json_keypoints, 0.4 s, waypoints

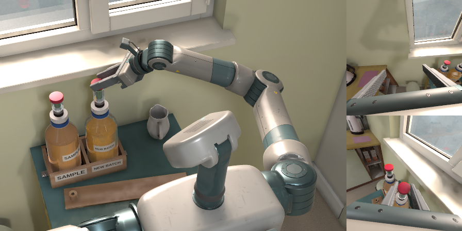R 709 75 382, 47 60 -64, 79 -62 0, 42. L 479 518 624, 79 15 -59, 15 -99 -5, 128. Base. Camera -583 375 1598, 64 -28 -72, -36 -93 5
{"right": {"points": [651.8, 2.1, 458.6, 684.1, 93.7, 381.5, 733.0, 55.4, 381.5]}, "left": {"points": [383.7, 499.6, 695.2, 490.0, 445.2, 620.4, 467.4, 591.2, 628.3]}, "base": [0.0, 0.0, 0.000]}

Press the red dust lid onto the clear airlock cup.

{"right": {"points": [649.1, 0.9, 440.5, 685.3, 89.6, 363.5, 726.6, 57.2, 363.5]}, "left": {"points": [383.2, 499.7, 695.8, 489.7, 445.3, 621.1, 467.0, 591.3, 629.1]}, "base": [0.2, -0.5, 0.000]}
